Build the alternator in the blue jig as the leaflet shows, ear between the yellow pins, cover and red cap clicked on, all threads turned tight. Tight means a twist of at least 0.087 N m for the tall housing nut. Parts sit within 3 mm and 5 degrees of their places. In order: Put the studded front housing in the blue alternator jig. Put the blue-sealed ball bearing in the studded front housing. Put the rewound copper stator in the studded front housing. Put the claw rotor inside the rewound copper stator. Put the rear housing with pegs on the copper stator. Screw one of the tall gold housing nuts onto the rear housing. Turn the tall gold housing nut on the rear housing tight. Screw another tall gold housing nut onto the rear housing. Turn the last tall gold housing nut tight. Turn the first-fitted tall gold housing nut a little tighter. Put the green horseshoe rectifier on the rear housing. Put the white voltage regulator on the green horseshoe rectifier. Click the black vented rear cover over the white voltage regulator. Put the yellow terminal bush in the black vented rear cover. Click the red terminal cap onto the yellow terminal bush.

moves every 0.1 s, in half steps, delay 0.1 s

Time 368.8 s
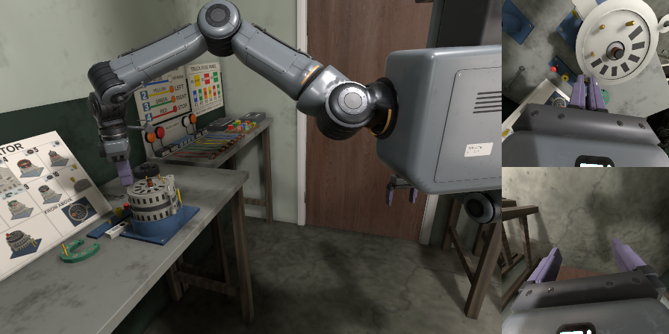C522 R653663516500600500400500495094e666614426 L406578426500600501523501403009e482485430

L500498500500534500500
L500498500500508500500
hold
hold
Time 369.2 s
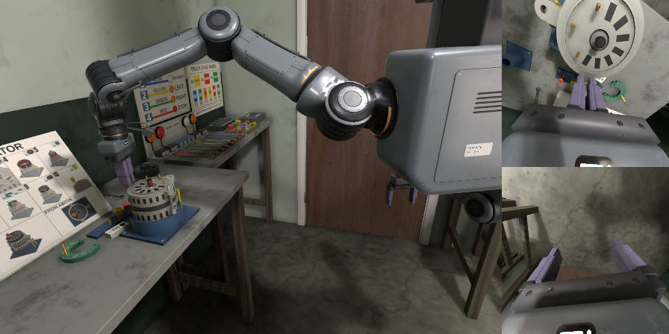C522 R652663516500600500400500495094e666614426 L406578426499600501489501401009e481488432

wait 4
L497498501500500500510
L497498501500500500507
hold
hold
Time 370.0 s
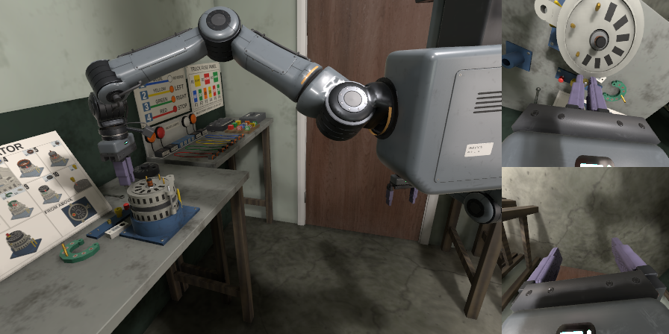C522 R653663516500600500400500495094e666614426 L406578426499600501489501401018e481488432

hold
L503500499
hold
hold
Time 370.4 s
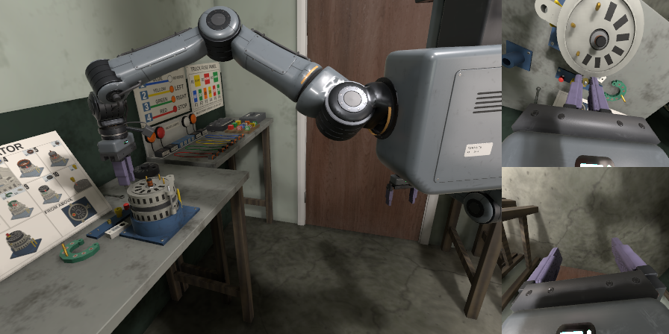C522 R652663516500600500400500495094e666614426 L406577426499600501489501401016e481487432

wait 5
L500502500
hold
hold
hold
L496484500500496500500
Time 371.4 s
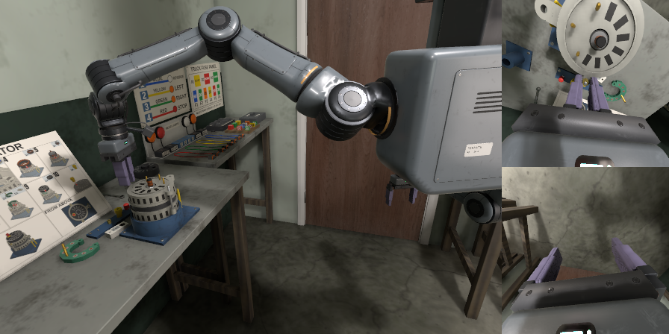C522 R652663516500600500400500495094e666614426 L406578426499600501489501401016e481488432

L488468500500488500503
L477468500500478500500
L469478497498468499505
L466490498498464499500
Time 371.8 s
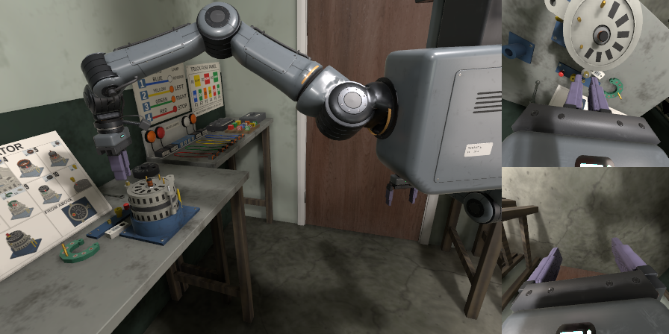C522 R652663516500600500400500495094e666614426 L403572426499600501499501400016e481486428

L465500500500464500500
L463516499500462500500
L463536499500462500500
L463564499500462500500
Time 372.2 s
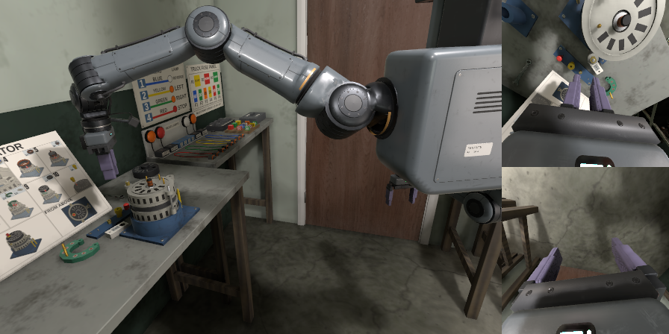C522 R652663516500600500400500495094e666614426 L395573425500600500527500404021e475489420

L466586498502462501500
L469594497502466501500
L472590499500472500500
L482568498499482502500
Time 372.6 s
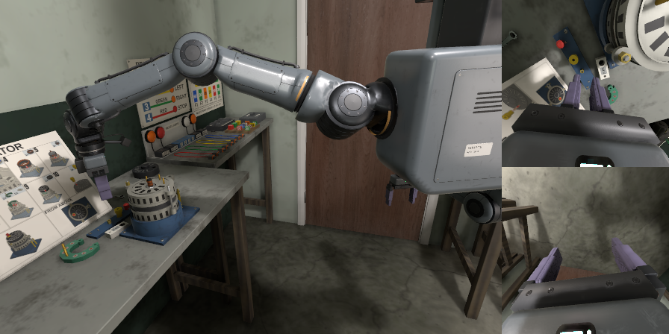C522 R652663516500600500400500495094e666614426 L388589425501600501553500415021e468503416

L491542499
L496518502501498503500
L498506499
L498500499500500500500
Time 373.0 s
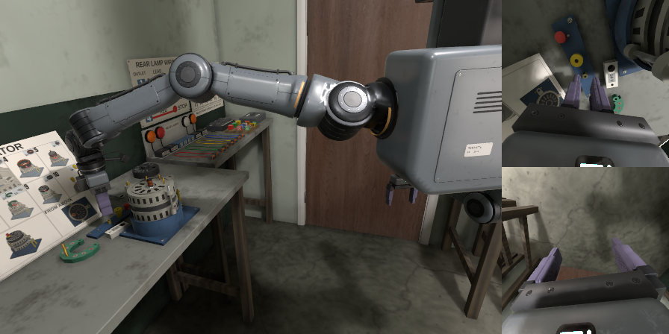C522 R653663516500600500400500495094e666614426 L385600425500600500560500420021e465511415

hold
hold
hold
L500506500500498500500
L500516500500494500500
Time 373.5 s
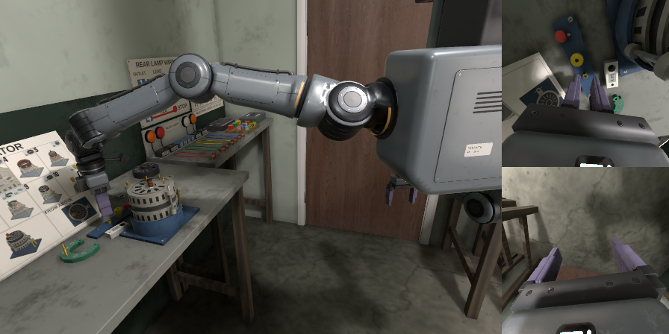C522 R652663516500600500400500495094e666614426 L385600425500600500560500420021e465511415

L500528500500492500500
L500534500500492500500
L500530500
L500518500
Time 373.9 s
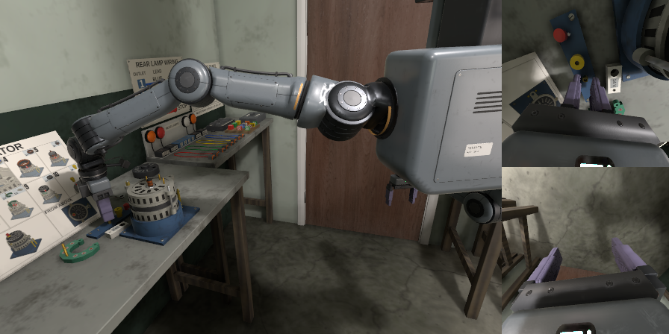C522 R652663516500600500400500495094e666614426 L385605425500600500564500424021e465514415

L498508499
hold
L500500500
L500500500500500500479
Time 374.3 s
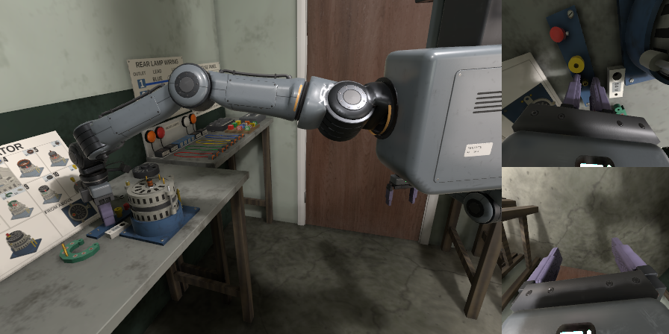C522 R652663516500600500400500495094e666614426 L385608425500600500565500424021e464516415

hold
L500500500
hold
hold
hold
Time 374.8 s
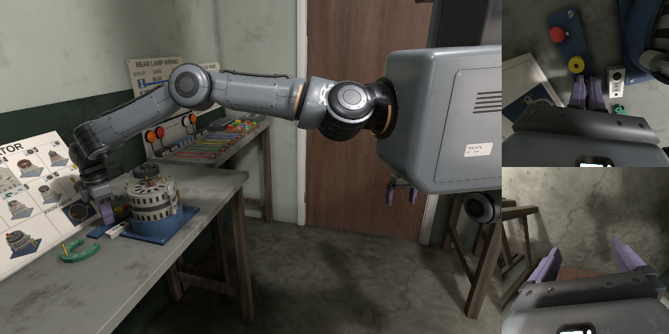C522 R652663516500600500400500495094e666614426 L385608425500600500565500424009e464516415

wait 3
Le503488499
hold
Le501486494
hold
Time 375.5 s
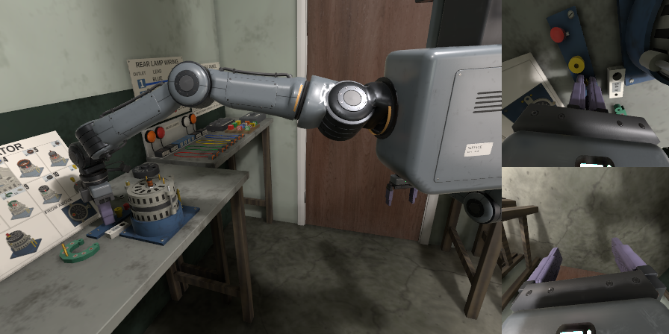C522 R652663516500600500400500495094e666614426 L385608425500600500565500424009e464514415

Le502488489
L500500500
Le499498490
hold
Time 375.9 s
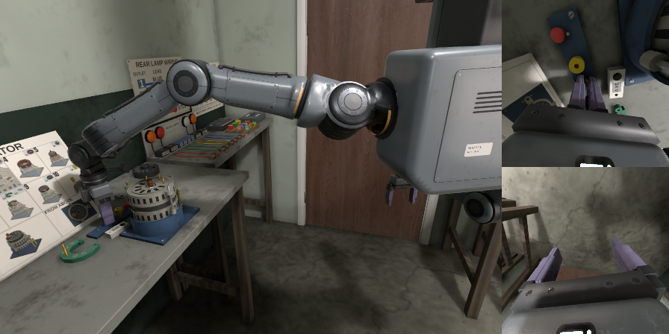C522 R652663516500600500400500495094e666614426 L385608425500600501565500424009e465512413

Le497506489
L500498500
L502486501
L500468500
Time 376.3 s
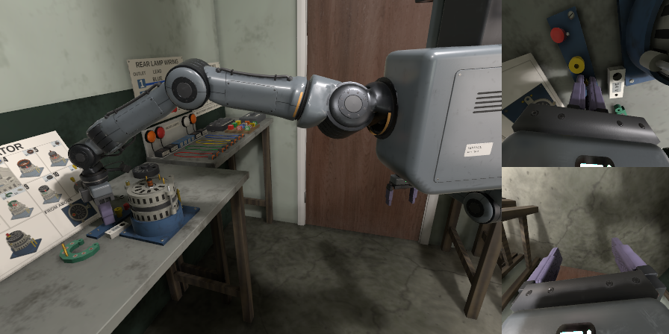C522 R652663516500600500400500495094e666614426 L385608425500600501565500424009e464513410

L500440500
L500416500
L505404499500496500500
L516404496500492500500
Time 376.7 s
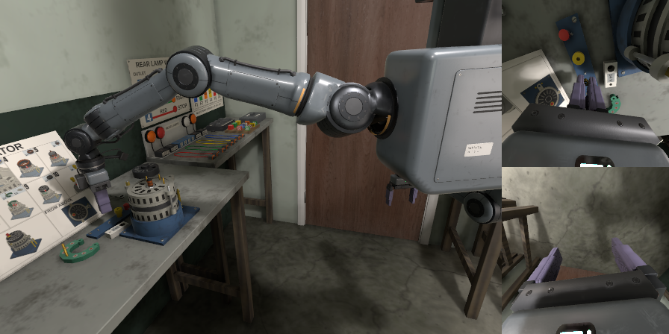C522 R653663516500600500400500495094e666614426 L385595425500600500565500424009e466504410

L536410491498486499500e532428482
L554420488499478497500
L569434486499472497500
L579450482498468499500
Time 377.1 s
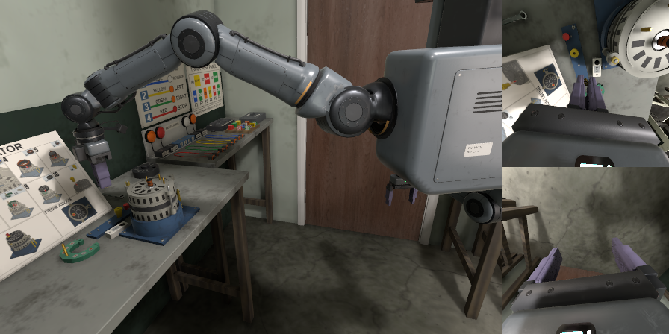C522 R652663516500600500400500495094e666614426 L392576423499600501573501431009e474488406

L585472479500466500500
L589490482501466498500e543454433
L589500482499466497500e539466432
L589502482499464497500e539474432
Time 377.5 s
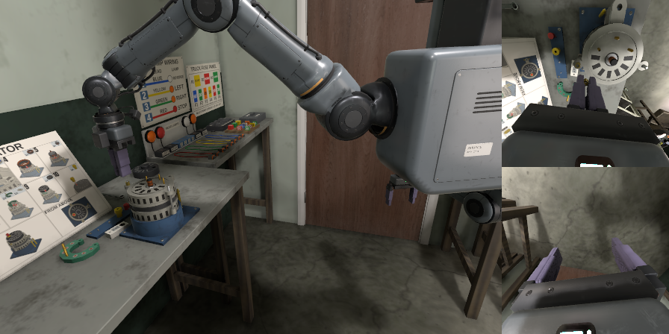C522 R652663516500600500400500495094e666614426 L410568419499600501587501452009e485474393

L589500482501464498500e537484424
L586500482500466500500e529502414
L573500484498470499500e518518417
L559502487499476497500e507526431
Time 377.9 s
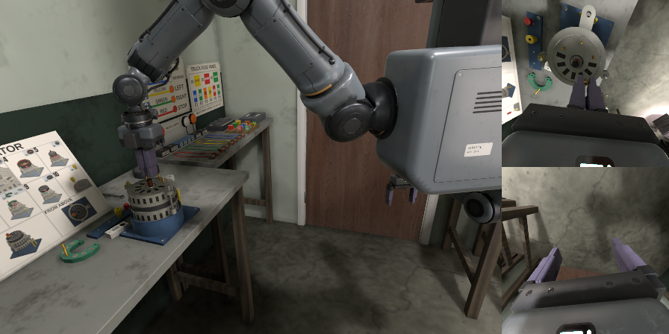C522 R652663516500600500400500495094e666614426 L430568415499600501597501477009e493470376

L535508493499486497500e498526454
L514514499500494500500e490522478
L503516502e488518488
L500512500e489518491
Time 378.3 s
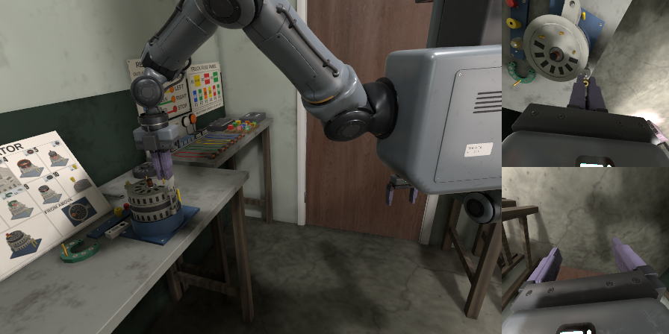C522 R652663516500600500400500495094e666614426 L438570413500600501599500489009e493476364

L500508500e489516491
Le491514492
hold
hold
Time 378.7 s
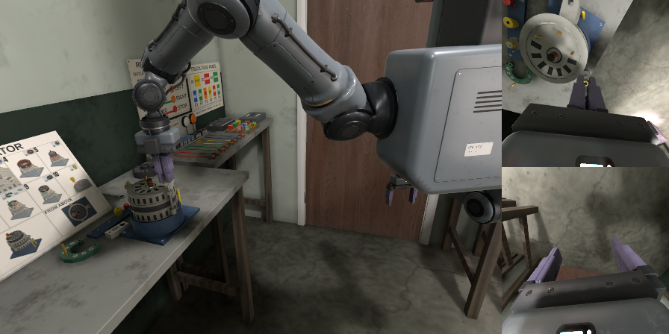C522 R652663516500600500400500495094e666614426 L439572413500600501599500489009e491479362

hold
hold
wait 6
L500506500e495508497
L500510500e490516494
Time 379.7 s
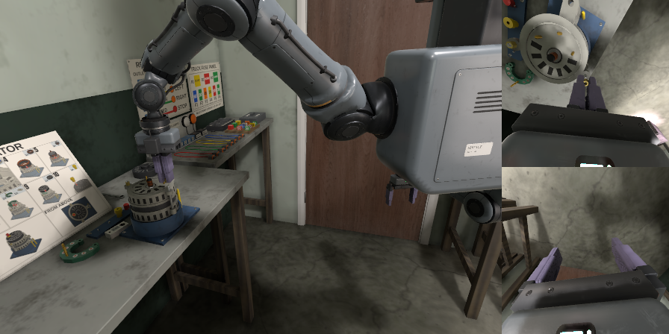C522 R652663516500600500400500495094e666614426 L438572413500600500599500489009e491479362

L500514500e488520493
L501516498e488522493
L500518500e489518495
L500518500
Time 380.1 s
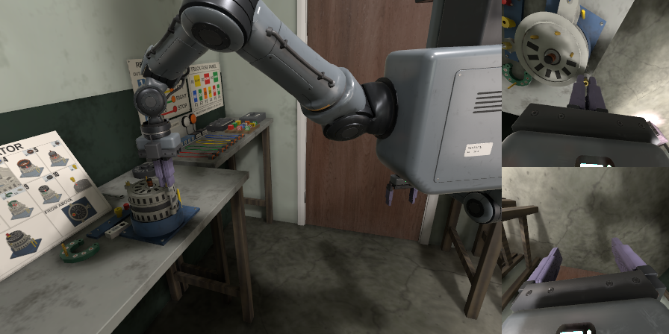C522 R652663516500600500400500495094e666614426 L439575413500600501599500489009e488483360

hold
L500504500
hold
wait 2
L500502500500540500500
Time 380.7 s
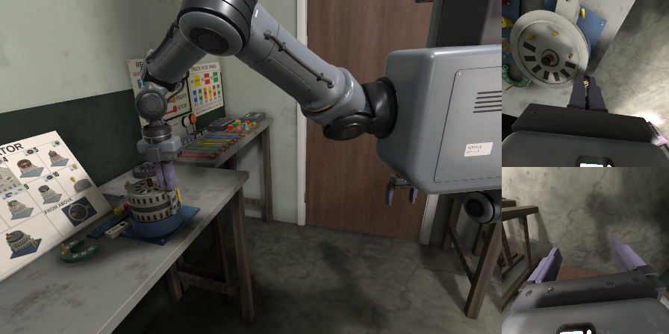C522 R652663516500600500400500495094e666614426 L439577413500600501599500489009e488485360

L500502500500582500500
L500502500500596500500
L500502500500592500510
L500502500500558500507
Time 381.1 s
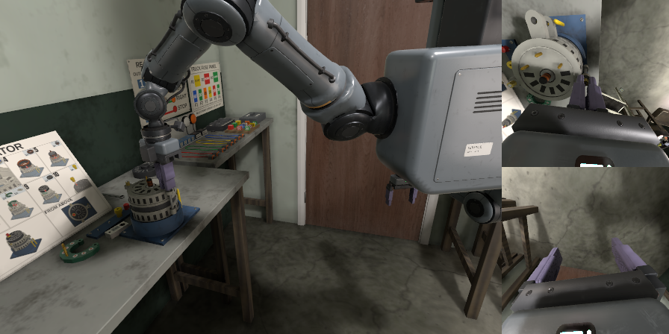C522 R652663516500600500400500495094e666614426 L438577413500600501577500436009e489481362

hold
hold
hold
hold
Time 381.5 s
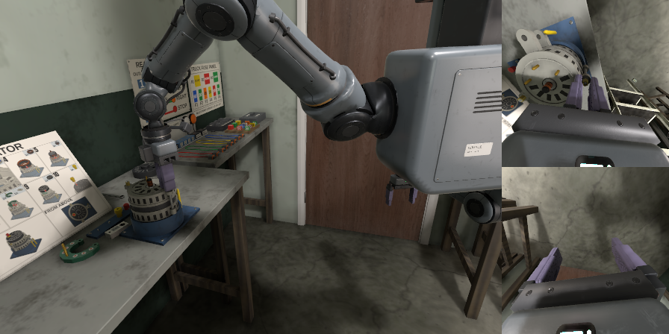C522 R652663516500600500400500495094e666614426 L438577413500600501565500424016e490479364

L500498500500492500500
L500498500500456500500e495514490
L500500500500416500500
L500500500498398499500
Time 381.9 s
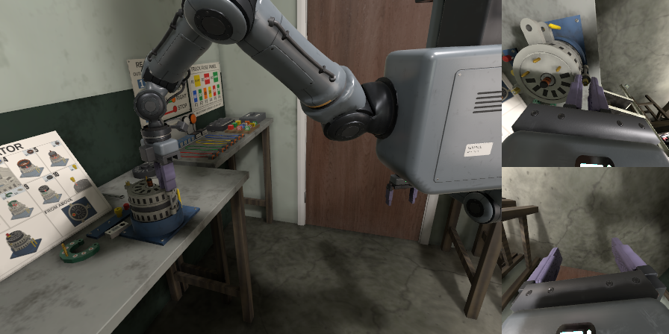C522 R652663516500600500400500495094e666614426 L438577413500600501581500442016e489480363

L500500500498394499500
L500500500499394502500
L500500500499396502500e489528484
L500500500500396500500
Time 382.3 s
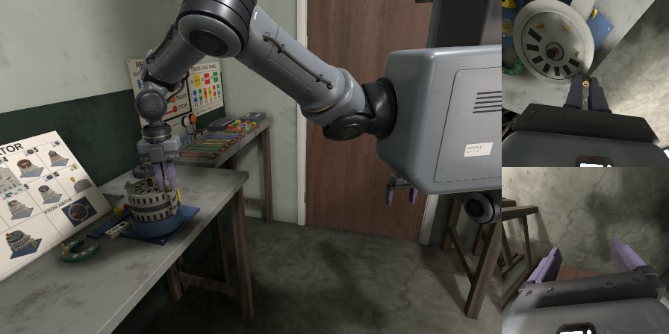C522 R652663516500600500400500495094e666614426 L439577413500600500598500518016e487485360

L500500500500394500500e496510495
L500500500500394500500e499500502
L500500500500396500500e500500500
L500500500500396500500e502494504
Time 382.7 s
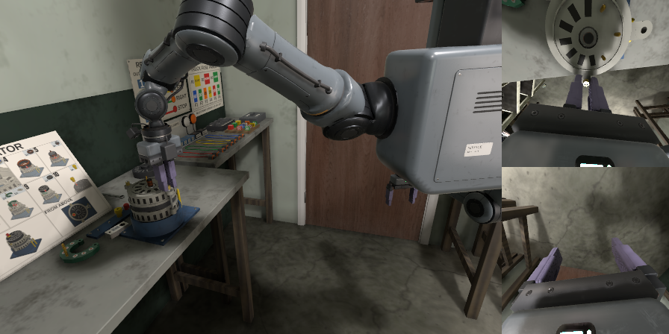C522 R652663516500600500400500495094e666614426 L438577413500600500555500584016e486489358

L500500500500396500500
L500500500500394500500e500502500
L500500500500394500500e501498503
L500500500500396500500e499500502
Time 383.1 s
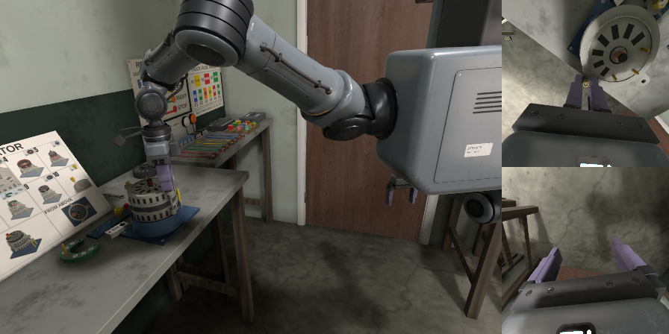C522 R652663516500600500400500495094e666614426 L438577413500600500478500598016e486489358

L500500500500396500500e501496503
L500500500500394500500
L500500500500394500500e500500500
L500500500500396500500e501496503
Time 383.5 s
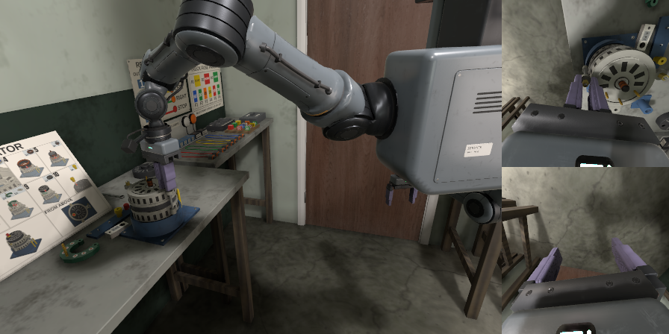C522 R652663516500600500400500495094e666614426 L438577413500600500414500552016e486489358

L501500498500396500500
L500500500500394500500e500500500
L500500500500394500500
L500498500500396500500e501496503
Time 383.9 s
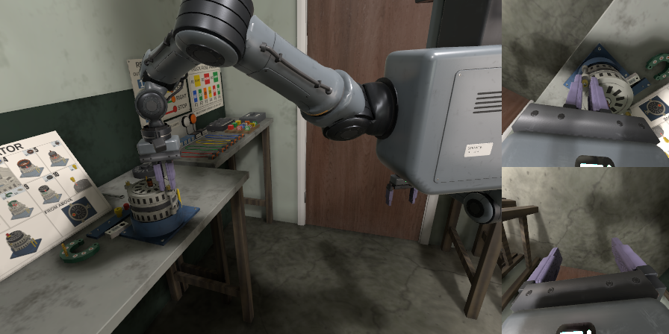C522 R652663515500600500400500495094e666614426 L438577412500600500403500474016e486489358

L501500503501396498500e502494504
L500500500500394500500
L500500500500402500500e502496501
L500500500500440500500
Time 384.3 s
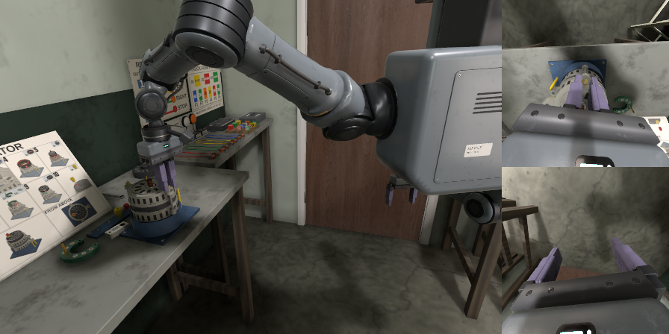C522 R652663516500600500400500495094e666615426 L438577413500600500451500413016e486489358

L500500500500480500500
hold
hold
L500500500500500500484
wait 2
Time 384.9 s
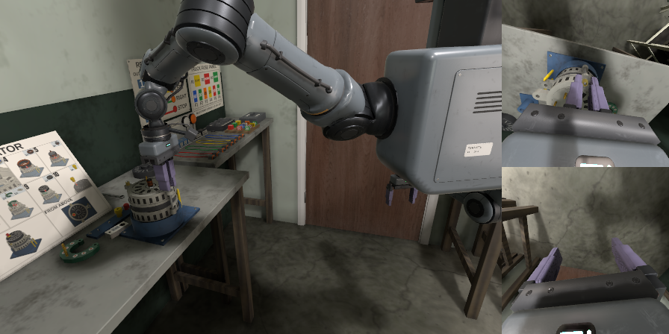C522 R652663516500600500400500495094e666614426 L439577413500600500467500405016e486488359

hold
hold
hold
L499500497500508500500
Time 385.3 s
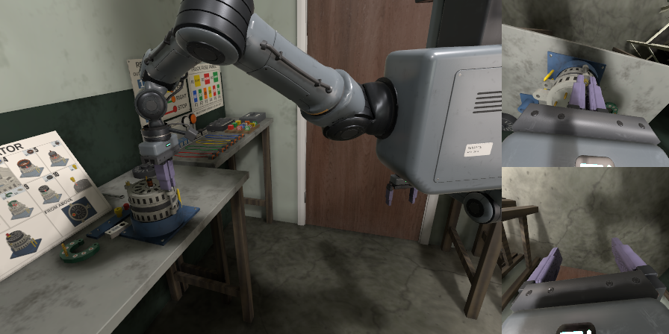C522 R652663516500600500400500495094e666614426 L439577413500600500467500405009e486488359

L499500497500546500500
L499500497500584500500
L501500498500602500500e513470517
L501500498500606500500
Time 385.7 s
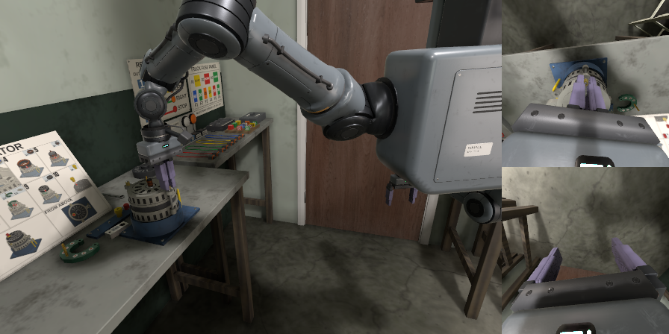C522 R652663516500600500400500495094e666614426 L439577413501600501431501428009e487486360

L499500497500608500500e503490507
L499500497499608502500
L499500497499606502500e500500500
L499500497500606500500e498504499
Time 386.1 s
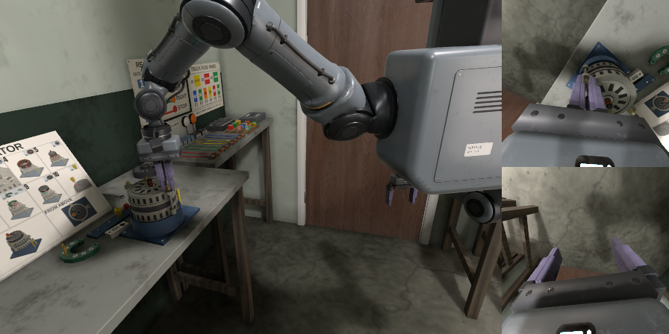C522 R653663516500600500400500495094e666614426 L439577413500600500400500502009e488482362

L499500497500606500500e501496503
L499500497500606500500e500500500
L499500497499606502500e500500500
L499500497499606502500e499504497
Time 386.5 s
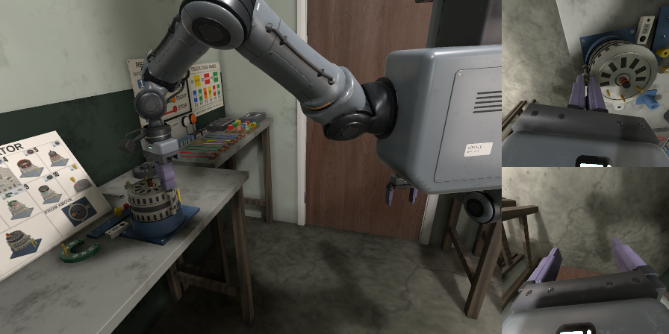C522 R653663516500600500400500495094e666614426 L439577413500600500433500574009e488482362

L499500497500606500500
L499500497500606500500e500500500
L499500497500604500500e500500500
L499500497500606500500e500502500
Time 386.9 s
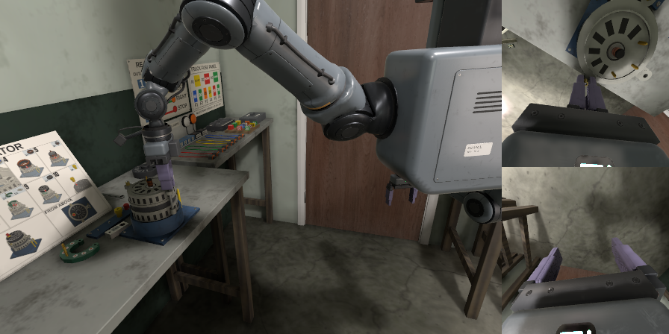C522 R652663516500600500400500495094e666614426 L439577413500600500507500600009e488482362

L499500497500606500500e501500498
L499498497500606500500e498504496
L499498497500606500500e499502497
L499498497500606500500e503496502
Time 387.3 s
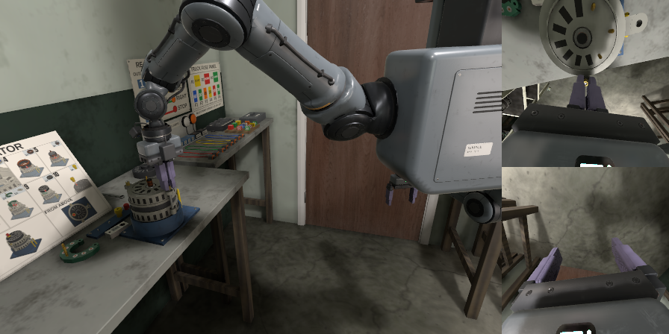C522 R653663516500600500400500495094e666614426 L439577413500600500577500563009e488483362

L499498497500606500500e501500498
L498498499500606500500
L498498499500606500500e501500498
L499498497500606500500
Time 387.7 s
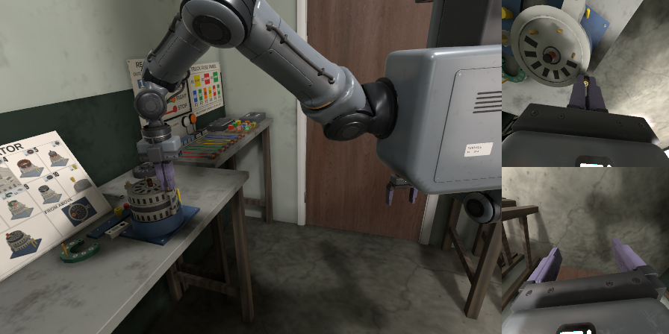C522 R653663516500600500400500495094e666614426 L439577413500600500599500487009e488482362

L499498497500606500500e507486507
L499498497500598500510
L499498497500560500507
L499498497500522500500
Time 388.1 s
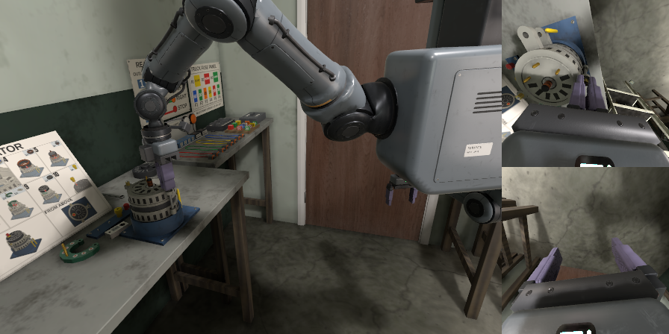C522 R653663516500600500400500495094e666614426 L439577413500600500565500424009e489480364

hold
hold
hold
L501500503500492500500
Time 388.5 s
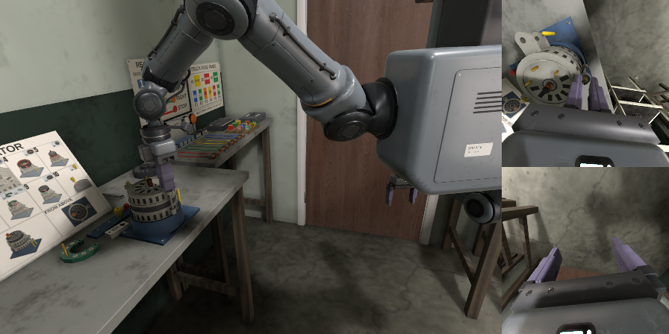C522 R652663515500600500400500495094e666614426 L438577412500600500561500421016e490479364

L501500503500454500500
L500502500500414500500
L500502500500398500500
L500500500500396500500
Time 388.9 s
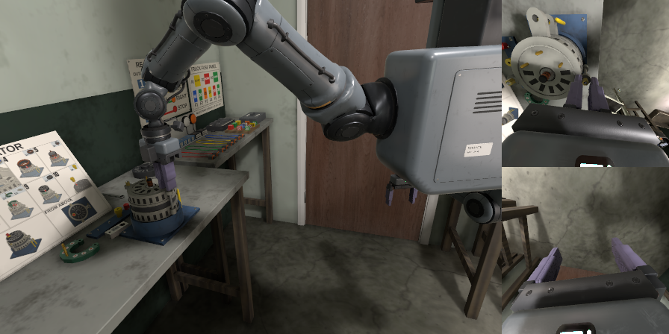C522 R652663516500600500400500495094e666614426 L438577413500600500589500455016e489481362

L500500500500396500500e487528483
L500500500500394500500
L500500500500396500500
L500500500498396499500
